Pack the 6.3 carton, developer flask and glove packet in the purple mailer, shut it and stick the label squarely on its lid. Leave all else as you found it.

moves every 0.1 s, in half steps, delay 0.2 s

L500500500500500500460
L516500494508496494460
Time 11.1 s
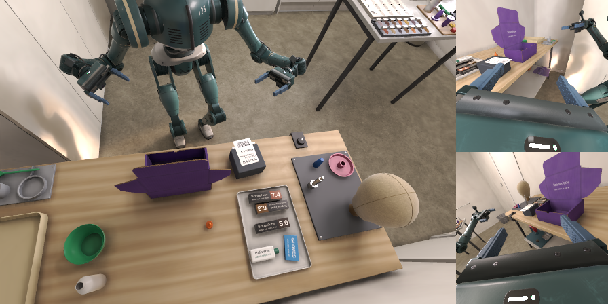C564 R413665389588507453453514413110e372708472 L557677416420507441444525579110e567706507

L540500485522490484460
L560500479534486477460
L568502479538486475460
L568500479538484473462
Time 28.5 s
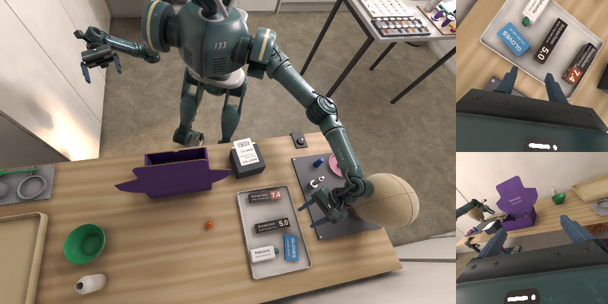C564 R396665406538507408408514463110e418708495 L587694279456586474448499586056e601652368

B498510484
B497517473
B497523464
B496528455
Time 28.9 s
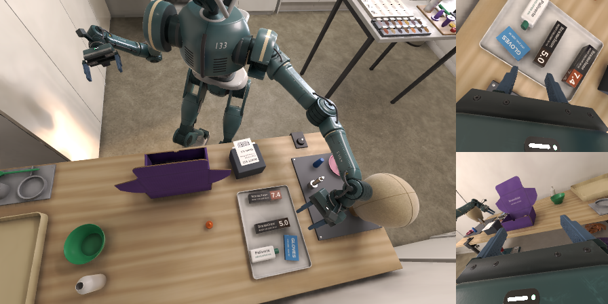C564 R397665409535507407407514466110e420708497 L584694276456587476451500587056e601652366

B496532449
B495534446
B495535445
B496534446
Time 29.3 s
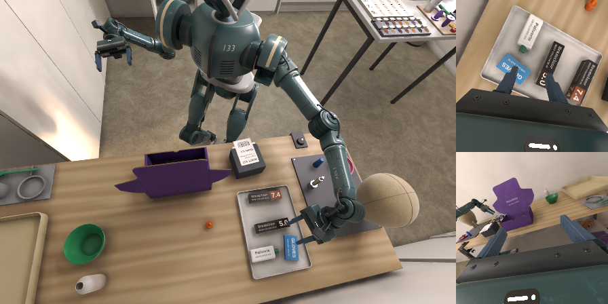C564 R406665423520507402403514481110e443708507 L569694263453587483465500594056e600652347

B496531451
B496526458
B497521466
B498515475
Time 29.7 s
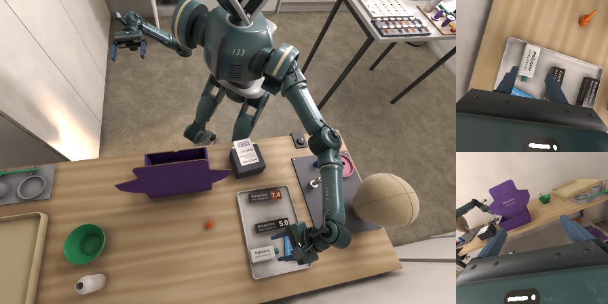C564 R414665434507507401401514494110e460709512 L555694253451587490478499598056e597652335

B499508486
L500500500
hold
hold
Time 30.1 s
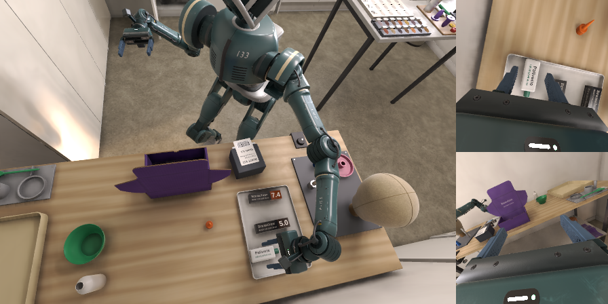C564 R419665439501507400401514500110e472709514 L548694250451587493484500599056e594652326

hold
hold
L502526502
L504552504
L502560504
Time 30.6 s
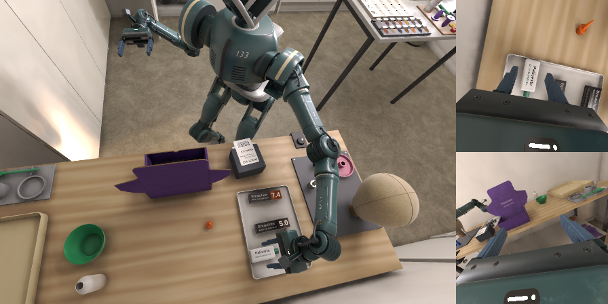C564 R419665439501507400401514500110e472708514 L548694250450587492484500599056e594652327

L498550500498500500500
L494544500
L492538500
L494522500
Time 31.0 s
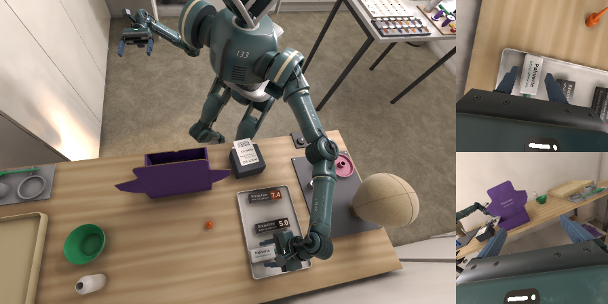C564 R419665439501507400401514500110e472708514 L548705250450587492484500599056e595656327

L496508498
hold
L500500500500500500482
hold
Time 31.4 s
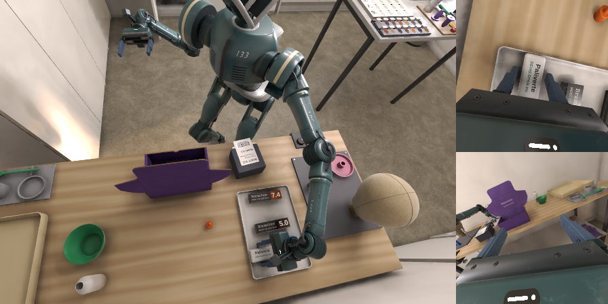C564 R419665439501507400401514500110e472708514 L547710250450586492484500599056e593658327

hold
hold
hold
hold
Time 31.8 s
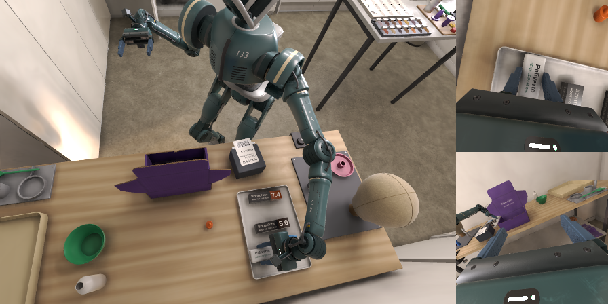C564 R419665439501507400401514500110e472708514 L547710250450586492484500599041e593658327

L500476500
L500452502
L492432514
L484428528
L477430542500498500500
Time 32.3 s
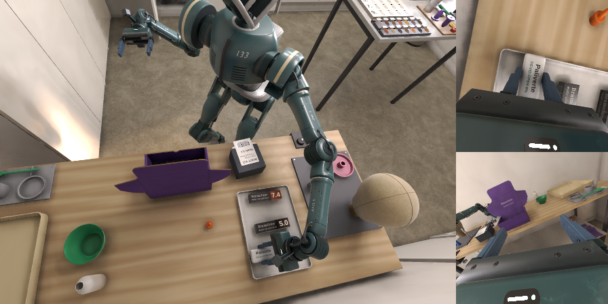C564 R419665439501507400401514500110e472708514 L547704251451587492484500599041e596655328

L471438556
L465454571500494502500
L463470577502490502500
L463482575502490504500
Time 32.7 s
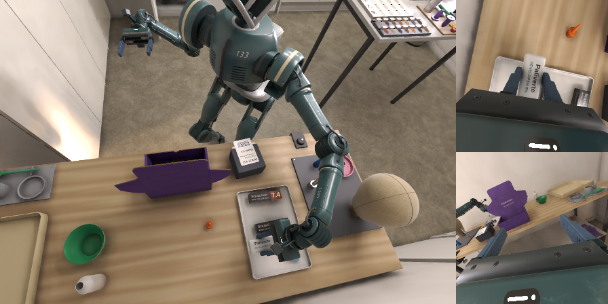C564 R419665439501507400401514500110e472709514 L542691259451587491483501599041e604652331

L467488564500492504500
L481494540
hold
hold
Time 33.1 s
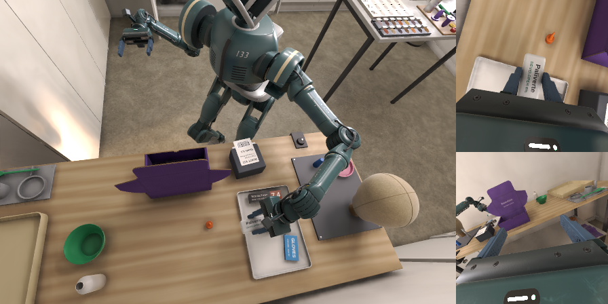C564 R419665439501507400401514500110e472709514 L535686274450586487476500597041e614650336

L500500500
B500499501
B501496507
B502490518
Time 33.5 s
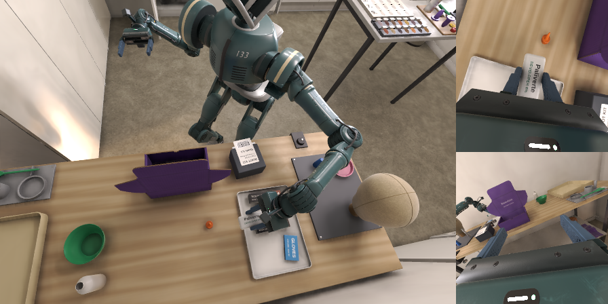C564 R419665439501507400401514500110e472708514 L534686276450586487476500597041e614650336

B504483531
B506476542
B507471551
B508468556
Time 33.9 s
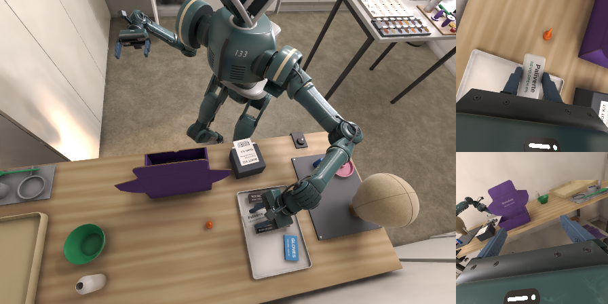C564 R415665434507507401401514494110e460708511 L541686279451586484469500595041e617650346

B509467559
B509467559
B508469555
B507473548
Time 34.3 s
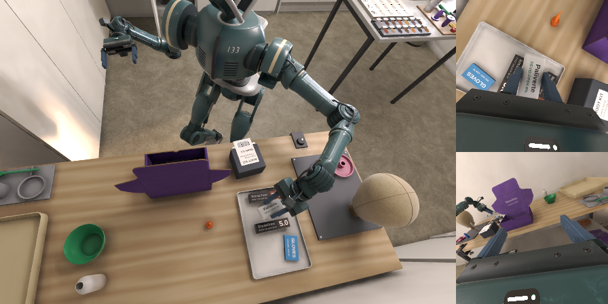C564 R405665419524507403404514477110e436708503 L555686288454586476454500589041e619650367

B505478539
B504484529
B502492516
hold
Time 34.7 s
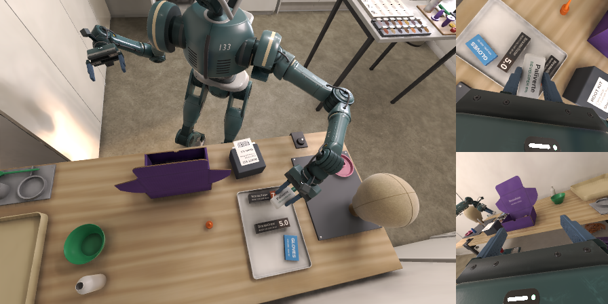C564 R399665406537507407408514464110e421708494 L566686296458586470442500582041e619650382

hold
hold
hold
hold
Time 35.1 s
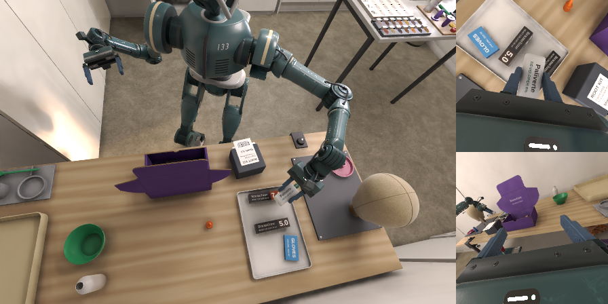C564 R399665404538507408408514463110e420708494 L568686297458586469441500581041e619650383

hold
L468492518502496498500
L437486539504490498500
L419482555506486498500
L415482563508484498500
